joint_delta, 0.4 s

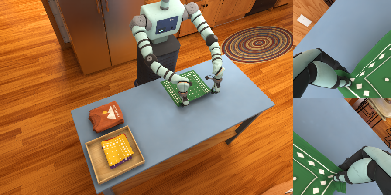R joints 71 20 -45 42 69 -85 60, 653 -131 886, -27 3 -96, 96 -8 -27, 0, tips 13 37 105, 17 45 106, 4 39 105. L joints 72 23 -52 43 77 -84 61, 646 140 886, -31 -3 -95, -95 -8 31, 0, tips 11 -33 106, 17 -44 106, 3 -40 105. Torso joints 280. Base. Camera 1230 -733 2098, -50 26 -82, 42 91 3

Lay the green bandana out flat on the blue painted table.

R541444504339503561406500t502520492i499483492m500494497 L533438508343504548406501t503476490i499515493m501507496 B500500500
